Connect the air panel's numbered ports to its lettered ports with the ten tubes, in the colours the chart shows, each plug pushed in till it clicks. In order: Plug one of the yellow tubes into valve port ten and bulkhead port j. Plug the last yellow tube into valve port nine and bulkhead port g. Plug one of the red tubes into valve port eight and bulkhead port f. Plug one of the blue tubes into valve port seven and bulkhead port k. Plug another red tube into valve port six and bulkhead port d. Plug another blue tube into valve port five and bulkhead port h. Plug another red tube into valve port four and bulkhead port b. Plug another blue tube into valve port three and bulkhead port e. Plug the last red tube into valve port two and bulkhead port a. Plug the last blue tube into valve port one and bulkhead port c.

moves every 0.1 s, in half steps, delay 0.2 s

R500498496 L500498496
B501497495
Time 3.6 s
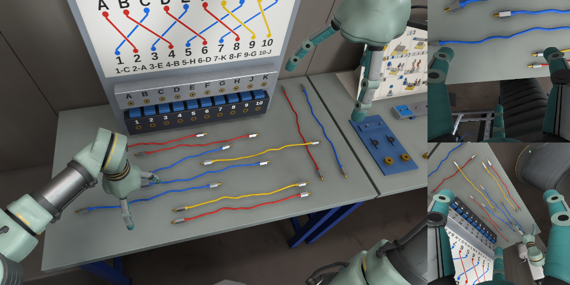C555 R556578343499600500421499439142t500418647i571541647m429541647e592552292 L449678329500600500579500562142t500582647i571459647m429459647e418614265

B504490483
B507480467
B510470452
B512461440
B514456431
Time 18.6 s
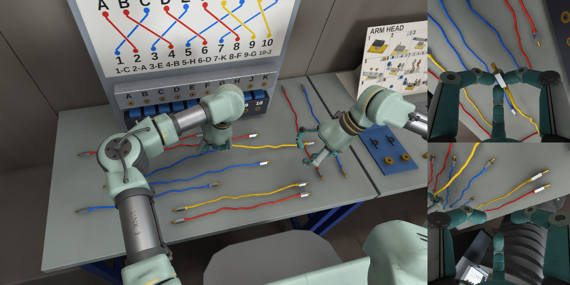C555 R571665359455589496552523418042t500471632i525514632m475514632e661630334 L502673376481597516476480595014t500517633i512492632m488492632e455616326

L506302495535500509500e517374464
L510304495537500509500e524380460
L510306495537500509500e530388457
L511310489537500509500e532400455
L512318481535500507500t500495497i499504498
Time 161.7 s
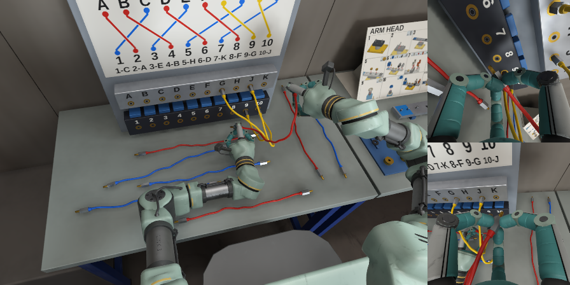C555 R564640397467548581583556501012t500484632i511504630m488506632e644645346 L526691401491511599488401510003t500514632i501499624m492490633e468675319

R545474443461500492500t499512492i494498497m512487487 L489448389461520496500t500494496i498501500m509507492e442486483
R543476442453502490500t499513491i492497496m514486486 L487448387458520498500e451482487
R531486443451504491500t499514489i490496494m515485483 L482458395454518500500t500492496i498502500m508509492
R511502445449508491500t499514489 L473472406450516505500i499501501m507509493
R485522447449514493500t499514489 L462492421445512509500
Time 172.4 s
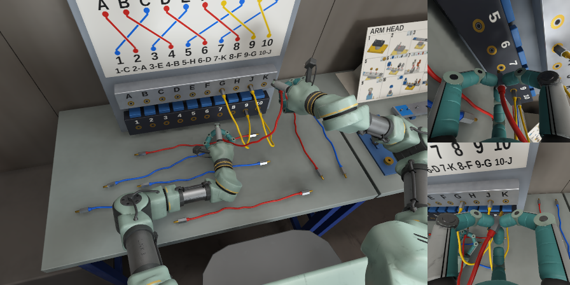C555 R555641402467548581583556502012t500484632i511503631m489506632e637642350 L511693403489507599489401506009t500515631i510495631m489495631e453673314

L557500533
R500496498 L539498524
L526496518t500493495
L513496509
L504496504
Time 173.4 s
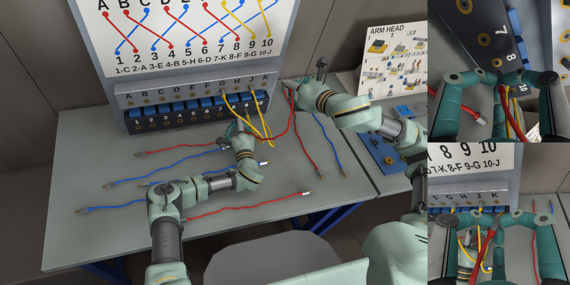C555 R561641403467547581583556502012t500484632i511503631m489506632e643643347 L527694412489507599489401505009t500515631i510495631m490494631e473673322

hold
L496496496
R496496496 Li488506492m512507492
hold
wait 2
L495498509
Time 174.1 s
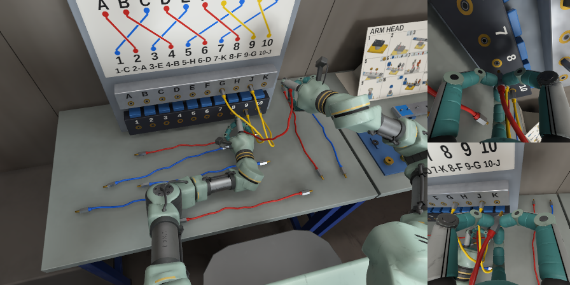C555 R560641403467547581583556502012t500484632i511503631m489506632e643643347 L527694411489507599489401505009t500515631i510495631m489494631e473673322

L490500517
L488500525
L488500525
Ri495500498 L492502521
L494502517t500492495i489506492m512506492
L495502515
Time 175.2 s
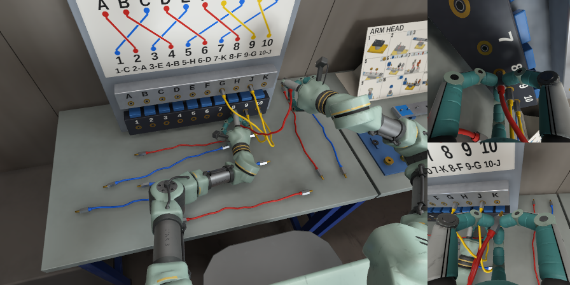C555 R561640403467547581583556502012t500484632i511504631m489506632e643643347 L524695420489506599489401505009t500515631i510495631m490494631e475670323

L492498521i484509487m516510487
hold
Lm517510487
Rt499510493
Lt500487493
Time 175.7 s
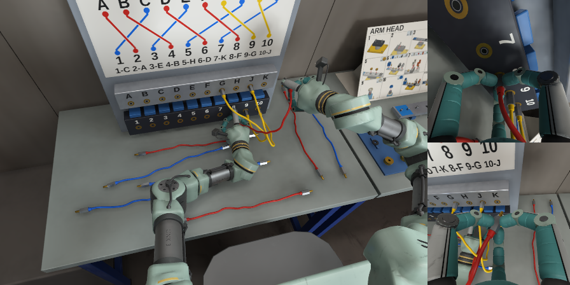C555 R560640403467547581583556502012t500484632i511504631m489506632e643643347 L524695421489507599489401505009t500514631i510495631m490494631e476669324

L495498511
L498496500
L501496490
R500498498 L501496488
hold
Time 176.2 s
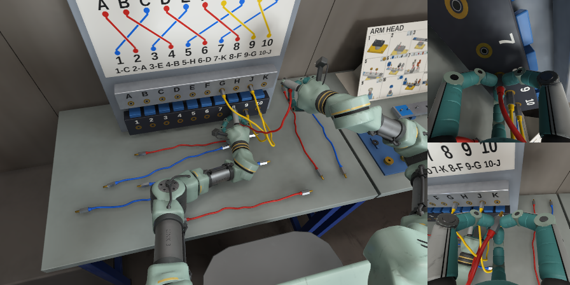C555 R560640403467547581583556502011t500484632i511504631m489506632e643643347 L524695421489507599489401505009t500514631i510495631m490494631e476669324

R499494492 Lt500490493i486508489m514508489
Lt500489492i486508488m515509488
Li486507489m514508489
Lt500490493i487507489
Lt500493495i490505492m510506493
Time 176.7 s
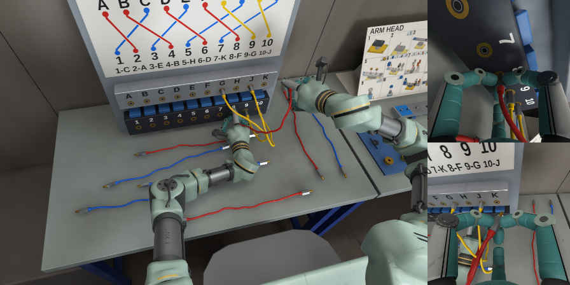C555 R561641403467547581583556502011t500484632i511504631m489506632e643643347 L524695421488507599489401506009t500514632i510495632m490494632e475670324

Lt500497499i496502498m504502498
L499496494t500501500i501500500m499500500
L500496496t500502500i502499500m498499500
L498496498t500504499i503498499m498499499e505490506
L498496500t500504499i504498499m497498499
L498496496t500512501i512493500m489493499
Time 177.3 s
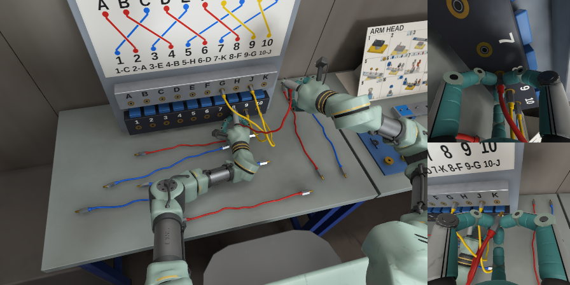C555 R561640403467547581583556502011t500484632i511504631m489506632e643643347 L524695420489507599489401506013t500516633i511494632m487493633e475670323

L501498486t500511501i513492501m486492500
L499498470t500508500m490494500
R496496496 L491496447t500503500
R489496495 L477494426
R469494493502500500500 L461488405494500499500
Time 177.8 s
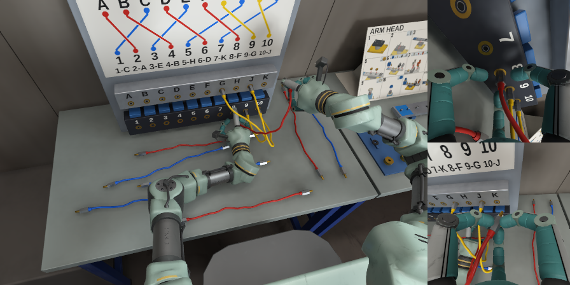C555 R561641403467547581583556502011t500484632i511504631m489506632e643643347 L524695418489507599489401506040t500529633i524486633m475486632e474669323

R447494489504500500500 L449480392485500495500
R416492488506500501500 L442466381473500493500e406504459
R394492486508500501500 L442456373465500491500e412498458
R378492484510500503500 L441446371457498492500e426496461
R374492482510500503500 L440442373453494494500e444502465
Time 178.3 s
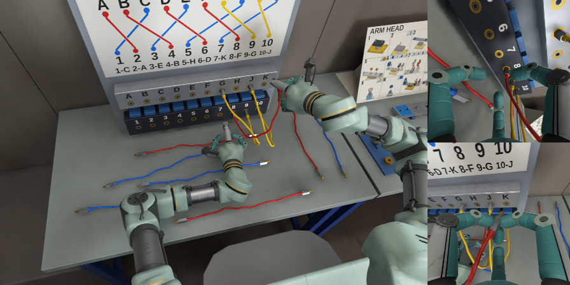C555 R550640402466545582583556503011t500484632i511504631m489506632e636643351 L515692396489518598486402517042t500529633i525485633m475485632e457674315

R380490483510500503500i496498497 L437442386454492500500
R390492484508500501500 L436448400458490504500
R408494487508500501500e407508513 L440456419464490505500
R425496489506500501500e422510505 L448464435466490505500e492490503
R441498490506500501500 L459470448470492505500e478446518
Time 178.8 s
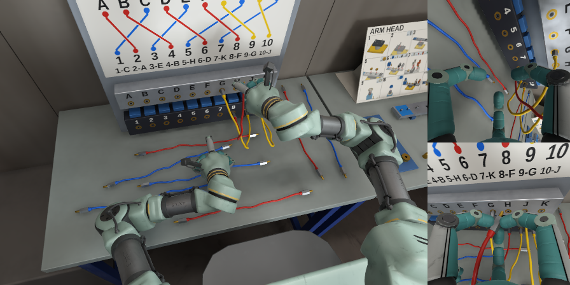C555 R524639399466539585582557507011t500484632i511504630m489506632e610644358 L501681370486549586482413547042t500529633i525485633m475485632e445675308

R449496493 L466472457472494505500e461396530
R455498492506500501500 L466474459472494505500e449368529
R455502492506498503500 L462472455468492503500e444358519
R449518497510498503500 L448466443460490502500e440340502
R448538503516500504500 L441458433454490500500e438336482
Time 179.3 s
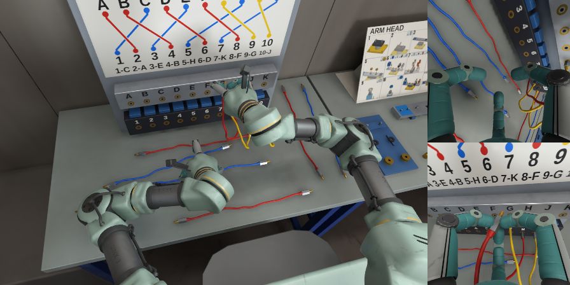C555 R510639398465534587581557510011t500484632i511504630m489506632e594645359 L491676358480568571482427565042t500529633i525485633m475485632e436655312

R459566510523500506500e479530492 L446462441462492502500e447366471
R475582514527500507500t499511492i495497497m510488489e505560485 L462472459476494502500
R492586519529498507500t499510493i496498498m509488490 L482484480
R498582520525498506500
R498562520521498506500 L502496498498500500500
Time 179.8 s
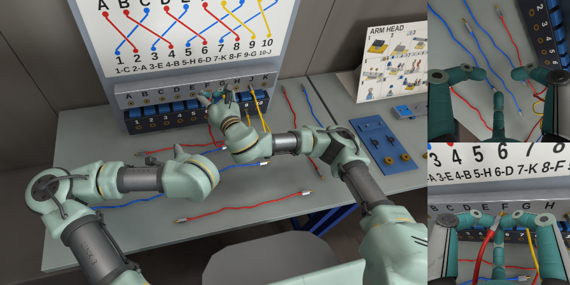C555 R501650400465521591579558518011t500484632i511504630m489506631e590652358 L481670347476582552479443579042t500529633i525485633m475485632e427630308

R498544518515500505500
R499526512510500503500
R499512508506500501500
R500504504
hold
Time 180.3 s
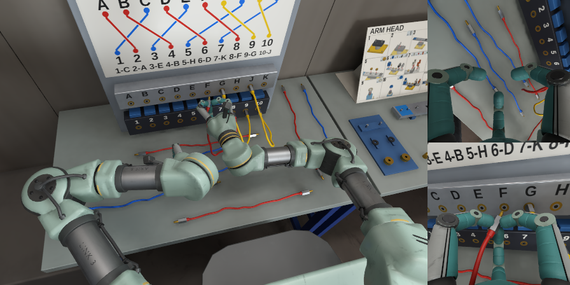C555 R500662404463507593577558526011t500484632i511504630m489506631e592661355 L480669347475582551479444580042t500529633i525485633m475485632e426628307

hold
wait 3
R506496499 L506498497
hold
hold
hold
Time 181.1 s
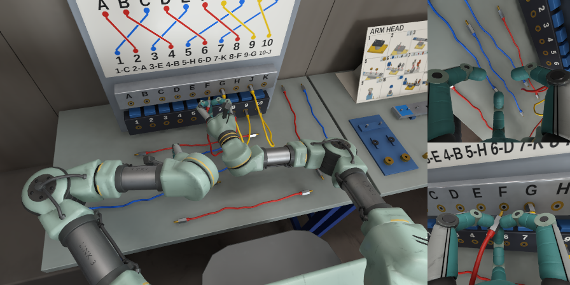C555 R501663405463507593577558526011t500484632i511504630m489506631e592661355 L480669347476582551479444580042t500529633i525485633m475485632e426628307

hold
R504498498498496500500
R504498500494488501500
R506498503486480501500
R507498505480472500500
R509498505478466500500
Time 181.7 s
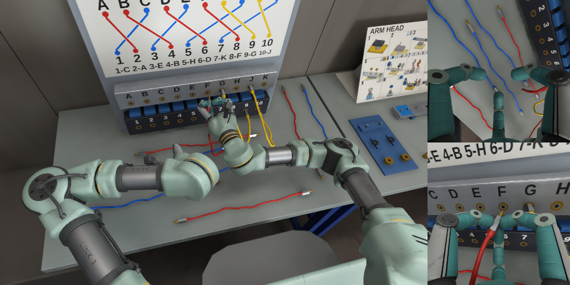C555 R501663405461508592576558527011t500484632i511504630m489506631e594660355 L481669347476582551479444580042t500529633i525485633m475485632e427628308

R509498505478466500500
R508498503480472502500t499512491i494496496m510487489
R506496501484478502500t499511492i495497497m509488490
Rt499510493i496497498
Rt499510493
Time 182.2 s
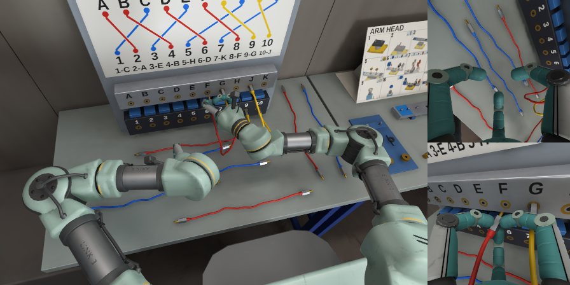C555 R502663406442521579569563534011t500484632i511504630m489506631e606649358 L481669347475582551479444580042t500529633i525485633m475485632e427628307

hold
hold
R499498508
R496498518
R492498525
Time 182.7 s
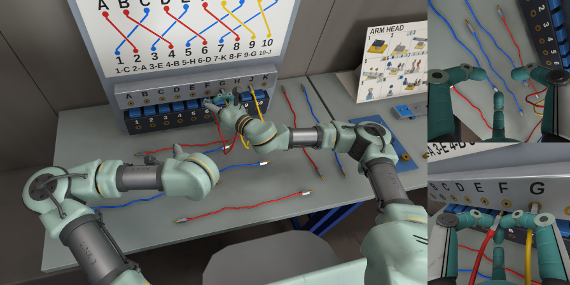C555 R502663406438524574567565536011t500483632i511504631m489506631e609647358 L481669347475582551479444580042t500529633i525485633m475485632e427628307

R492498525
R494498523
R496496518
R496496516
R496498516t499511492i495497497
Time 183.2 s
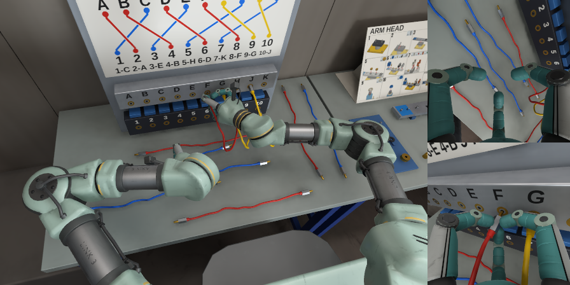C555 R500663412438524575567565536011t500483632i511504630m489506631e607646359 L481669347475582551479444580042t500529633i525485633m475485632e427628307

R496498520t499513491i493496496m511487489
R496498520t499514490i491495495m513486487
R496498522t499515489i491495494m514486486
R495498527t499514490
R495500527t500512492i485494489m516492487
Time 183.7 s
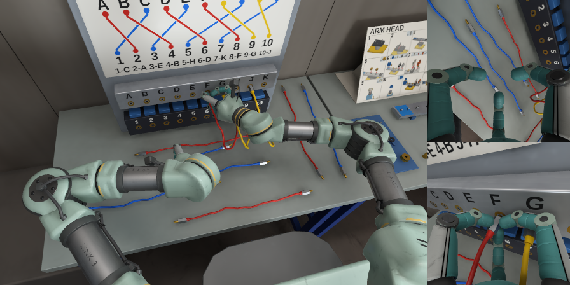C555 R500663414437523574567565536011t500483632i510504629m488506631e606645359 L481669346475582552479443580042t500529633i525485633m475485632e427628307

R494500525 L498500504
hold
Ri491496496m517491486
Ri495498500m517490485
hold
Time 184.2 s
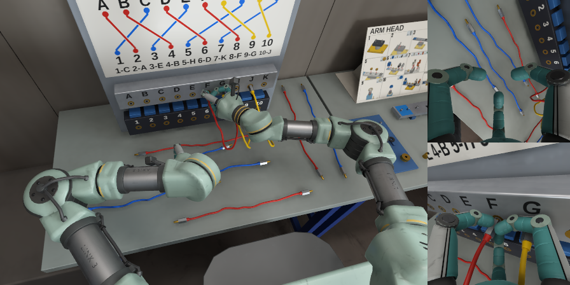C555 R500663416438523575567565535006t500483631i502501621m488507632e605645359 L481669347475582551479444580042t500529633i525485633m475485632e427629307

R493502515
R490502521
R489502529
hold
hold
hold
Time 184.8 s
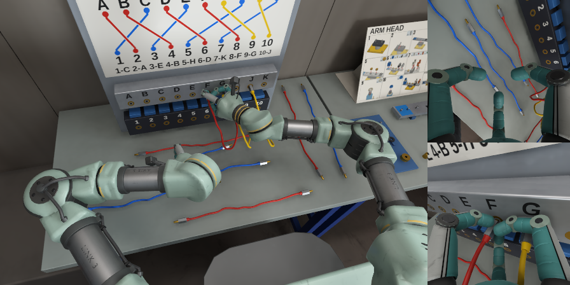C555 R500663416438523575567565536005t500483631i501500620m488507632e605645359 L481669346475582552479443580042t500529633i525485633m475485632e427629308

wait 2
R490504521
R491502515
R494502505
R497500494
R500500484
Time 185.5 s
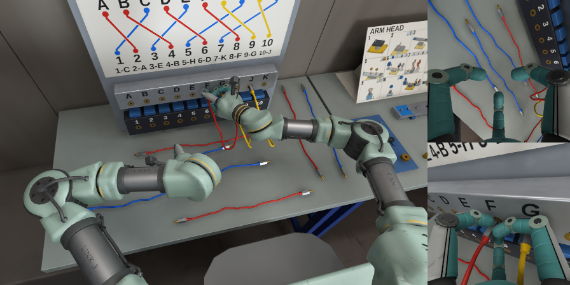C555 R500663417438523575567565535005t500483632i499500619m488507632e605645359 L481669346475582552479444580042t500529633i525485633m475485632e427629308

R505498471
R508496461
R510496455m515489485
R510494457t500511492i495498497m513489486
R507496467t500514492i493498498m510488491
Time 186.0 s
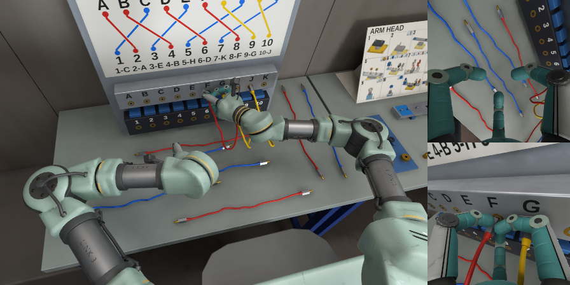C555 R501663415438524575567565535004t500484632i502501624m493509631e607644359 L480670348476582551478444580042t500529633i525485633m475485632e426628308

Rt500512493i495500500m507490494
Rt500510494i496501502
Rt500503501i508507510m495498504
Rt500503499i504505508m499496501
Rt500503500i508507509m495497503
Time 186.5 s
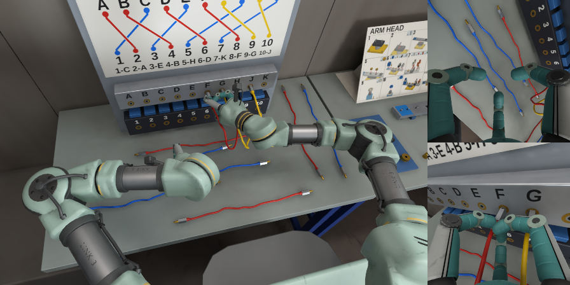C555 R502662409438524574567565536000t500487632i501498623m496507630e609645358 L481669347475582551479444580042t500529633i525485633m475485632e427628307

Rt500503497i503503504m501495498
Ri500501501
hold
R503498492t500502498i500501500m500497498
R510496483t500494500i508505501m493501499
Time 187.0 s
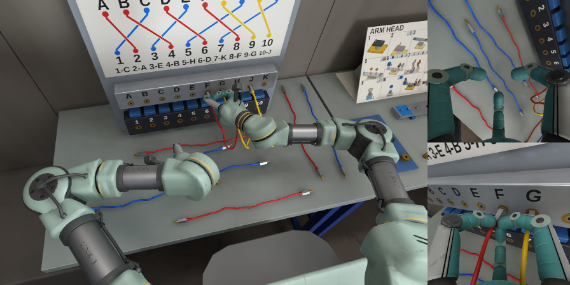C555 R502662410438524575567565536005t500487633i506503631m493508633e609645358 L481669347475582551479444580042t500529633i525485633m475485632e427628308

R521496466t500487499i516510501m485505500
R533496449t500484501i518510501m483507501
R542498434m487506501
R549498423498502500500
R558496416490504499500
